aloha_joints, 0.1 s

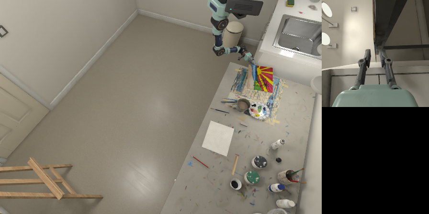R joints -87 6 72 -90 -90 12, 251 354 2, 100 -4 -1, -1 0 -100, 25. Torso joints 150. Base. Camera 1096 -912 1451, -47 13 -87, 38 92 -7
[-1.521, 0.109, 1.251, -1.566, -1.564, 0.213, 0.26, 0.150, 0.000, 0.000, 0.000]

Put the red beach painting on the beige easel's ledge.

[-1.460, 0.113, 1.239, -1.588, -1.505, 0.220, 0.26, 0.150, 0.000, 0.000, 0.000]
